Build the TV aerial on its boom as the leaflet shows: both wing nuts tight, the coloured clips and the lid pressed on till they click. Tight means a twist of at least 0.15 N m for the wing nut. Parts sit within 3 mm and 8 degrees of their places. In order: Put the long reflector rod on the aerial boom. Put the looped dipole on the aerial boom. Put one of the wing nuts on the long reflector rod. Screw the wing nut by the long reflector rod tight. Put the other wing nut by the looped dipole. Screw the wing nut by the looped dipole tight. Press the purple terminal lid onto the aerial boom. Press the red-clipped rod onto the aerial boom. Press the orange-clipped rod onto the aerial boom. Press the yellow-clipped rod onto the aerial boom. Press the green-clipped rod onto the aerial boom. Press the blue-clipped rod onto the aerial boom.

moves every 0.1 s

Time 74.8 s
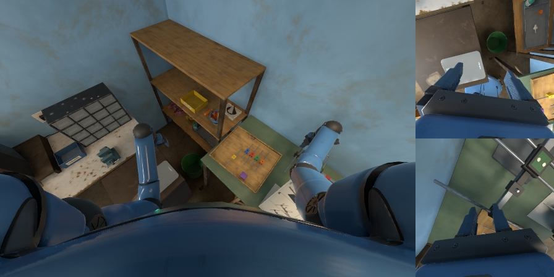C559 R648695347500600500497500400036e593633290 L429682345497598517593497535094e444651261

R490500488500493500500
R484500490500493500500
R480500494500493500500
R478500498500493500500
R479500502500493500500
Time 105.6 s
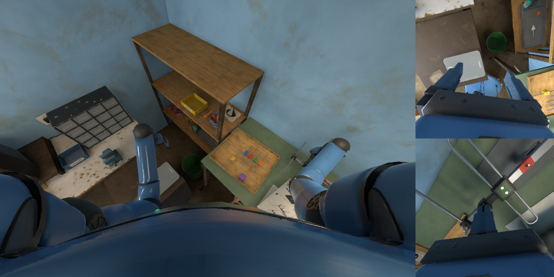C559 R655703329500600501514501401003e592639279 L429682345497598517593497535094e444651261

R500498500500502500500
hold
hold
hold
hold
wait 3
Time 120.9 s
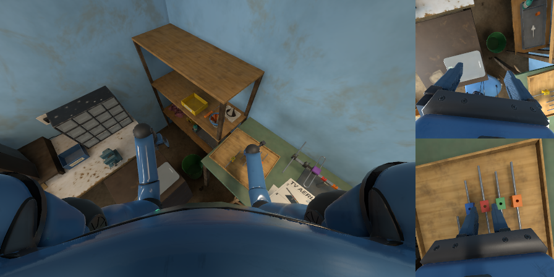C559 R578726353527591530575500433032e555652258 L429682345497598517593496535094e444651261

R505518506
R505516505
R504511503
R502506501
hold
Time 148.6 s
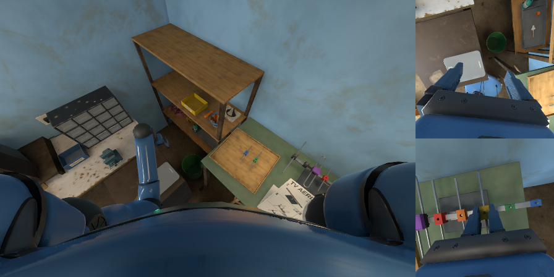C559 R699703286530590530571500429021e603638257 L429682345497598517593496535094e444651261

R500516500
R500514500
R500511500
R500510499
R499514499
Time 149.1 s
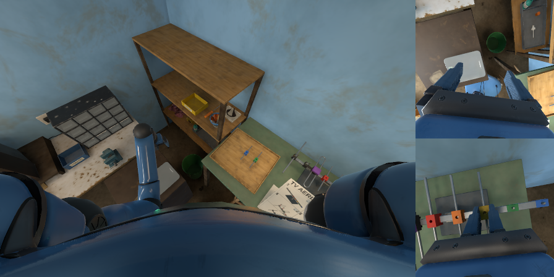C559 R701707287532590531571500429021e606637257 L429683345497598517593496535094e445652261

hold
hold
R500507500
R500500500
R500499500
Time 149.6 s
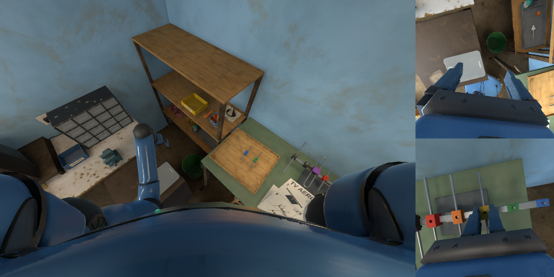C559 R699707286531590531571500429021e604638257 L429682345497598517593496535094e444651261

hold
hold
R500499499500500500515
hold
hold
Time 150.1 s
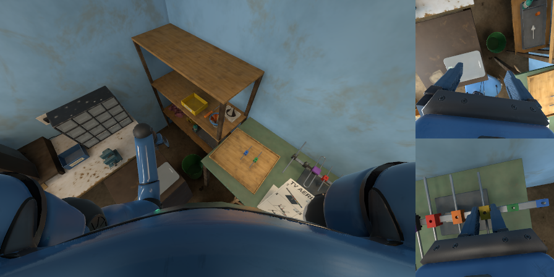C559 R699707286531590531571500429034e603638256 L429682345497598517593497535094e443651261

hold
hold
hold
hold
hold
R499487502
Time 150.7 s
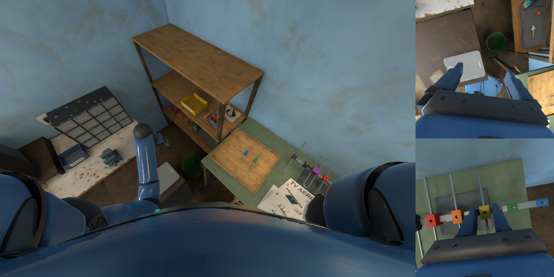C559 R699707286531590531571500429036e604638256 L429682345497598517593497535094e444651261

R495473505500500500496
R484470515
R473474526
R465484533
R462495537500499500500
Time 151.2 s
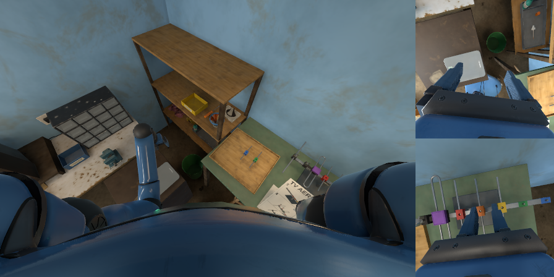C559 R688694296531590531570500429032e593644259 L429682345497598517593497535094e444652261

R461501538
R462502538
R461503536
R459503535501499500500
R458504533
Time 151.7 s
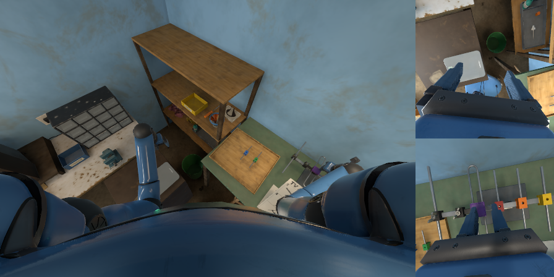C559 R666695317531590531571500430032e577649261 L429682345497598517593497535094e444651261

R457506531500499500500
R455507528
R454508525501499500500
R453510522
R452512520
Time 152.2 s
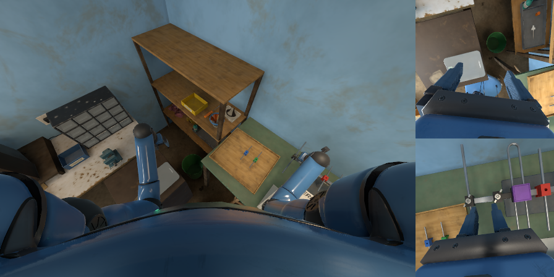C559 R641699332531590532572499431032e564652259 L429682345497598517593497535094e444651261

R451512517500499500500
R450513514
R450514512501499501500
R450515510
R450516509500499500500
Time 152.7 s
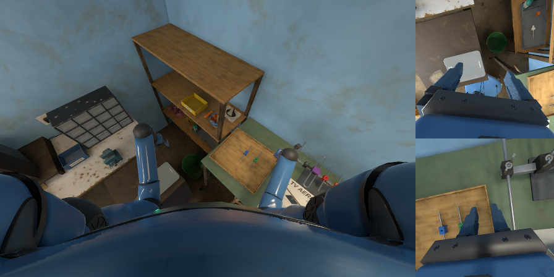C559 R613707339531590532573500431032e555653251 L429682345497598517593497535094e444651261

R450516508
R452517508
R456517508501499501500
R464518506
R474519504500499500500
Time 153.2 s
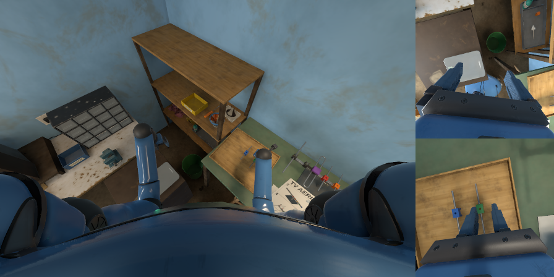C559 R588716344531589533574500432032e554653247 L429682345497598517593497535094e444651261

R485517502
R494512501
R499506500
R500502500
R500500500
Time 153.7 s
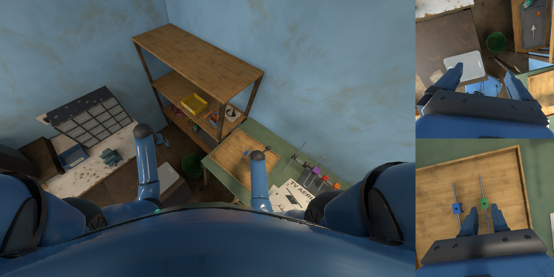C559 R584722344531589533574499433032e554653248 L429682345497598517593497535094e444651261

hold
hold
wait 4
R502507503
R505514506
R507517507501500501500
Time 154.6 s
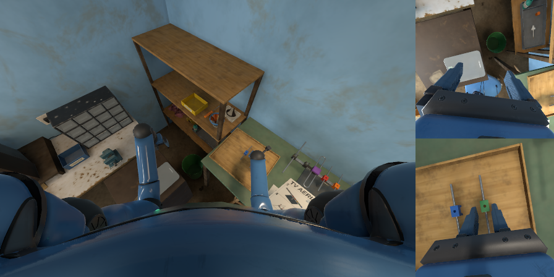C559 R585726346530589533574500433032e554653250 L429682345497598517593496535094e444651261

R506517507
R505515506
R504511504
R502506502
hold
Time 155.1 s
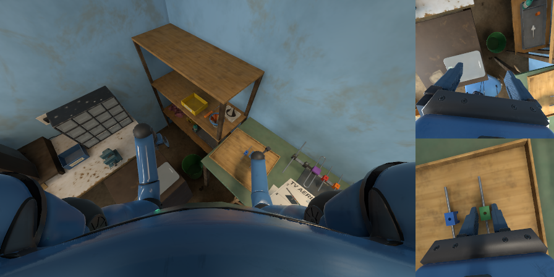C559 R587733348530589534574501433032e555653255 L429682345497598517593497535094e444651261

hold
R500499499500499500468
hold
R500500500
hold
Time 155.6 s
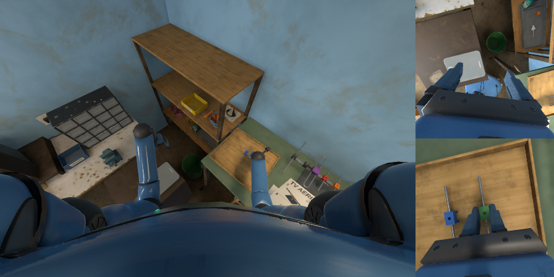C559 R587732348529589534575501433021e555653255 L429682345497598517593497535094e444651261

hold
hold
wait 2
R500486500
R503472500
R515466497
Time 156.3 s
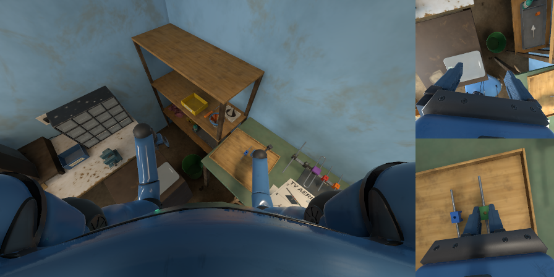C559 R589724348529589534575501433021e555653253 L429682345497598517593497535094e444651261

R529466495500501500500
R539468493
R543471493
R544472493499501499500
R545472493
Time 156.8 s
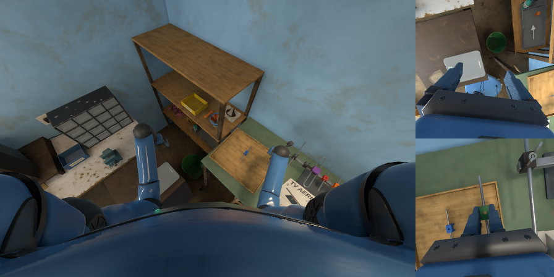C559 R611707345530590533574501433021e556653254 L429682345497598517593496535094e444651261

R545473491
R544475489500501500500
R545477486
R545479482
R545482479500501499500
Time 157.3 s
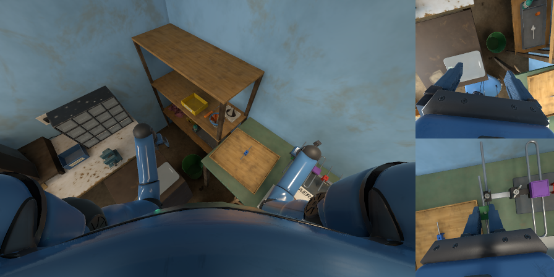C559 R636694337530589533573501432021e563652259 L429682345497598517593496535094e444651261

R545485476
R544489473
R543491471499501500500
R541493469
R540496467500501500500
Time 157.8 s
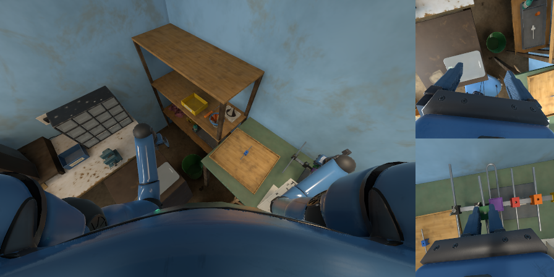C559 R658689323530590533573501431021e574650262 L429682345497598517593496535094e444651261

R540498465
R539499465
R538500464499501499500
R538500464
R538500464500501500500
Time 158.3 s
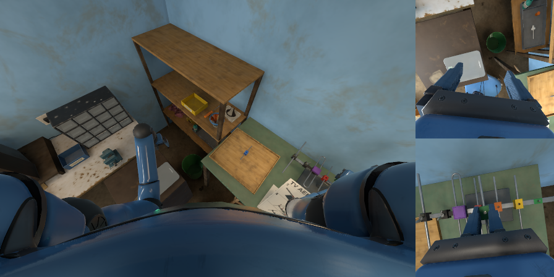C559 R682689301531590532572500430021e587646260 L429682345497598517593496535094e444651261

R538500464500501500500
R539500463
R538500464
R536502465500501500500
R533505468
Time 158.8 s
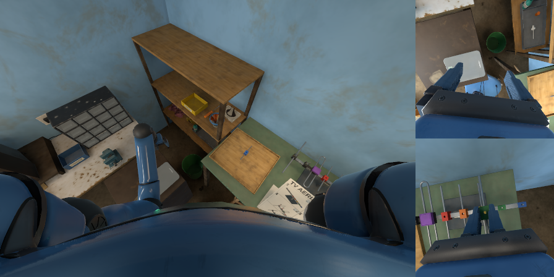C559 R703691282531589532571501430021e604638255 L429682345497598517593496535094e444651261

R526511475499501499500
R518515483
R509515491
R503512497
R500507499
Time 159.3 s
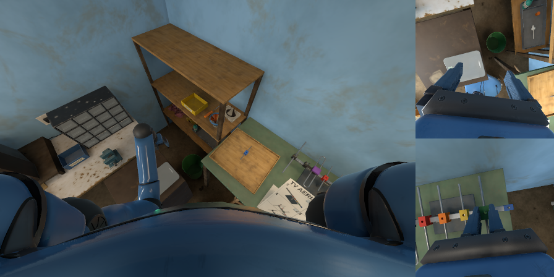C559 R710698275532590531571500429021e613631252 L429682345497598517593497535094e444651261

hold
hold
hold
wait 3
R500508500501500501500
R500516500
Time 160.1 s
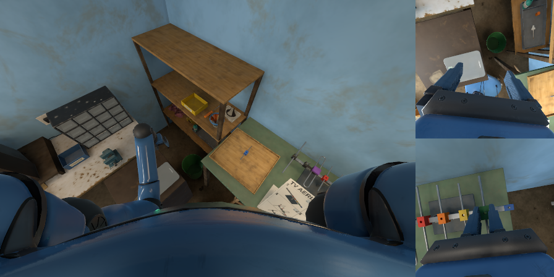C559 R710700275531590532571501429021e614630252 L429682345497598517593497535094e444651261

R500517500
R500516500
R500513500
R500510500500501500500
R500510500
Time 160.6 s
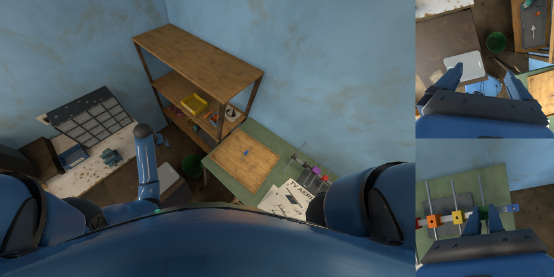C559 R711707275531589532570501429021e618627252 L429682345497598517593496535094e444651261

R500513500500500500500
R500514500
R500513500
R500506501
R500500500
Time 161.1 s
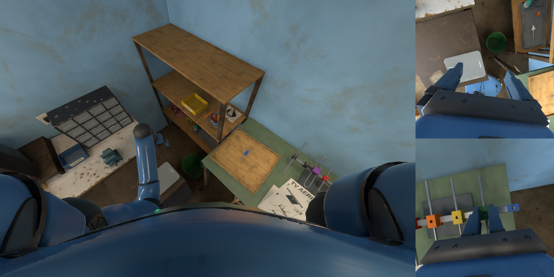C559 R711707275532589532570501429021e619627252 L429683345497598517593496535094e445651261

R500498500
R500498500
hold
hold
R500498500500500500515
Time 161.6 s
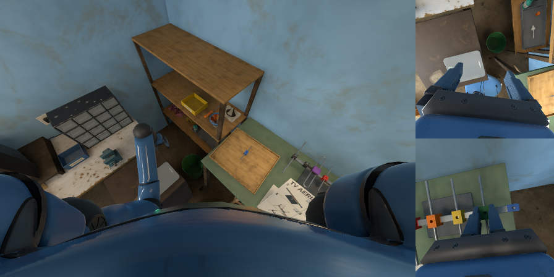C559 R710707275531589532570501429021e617628252 L429682345497598517593497535094e444651261

hold
hold
hold
hold
hold
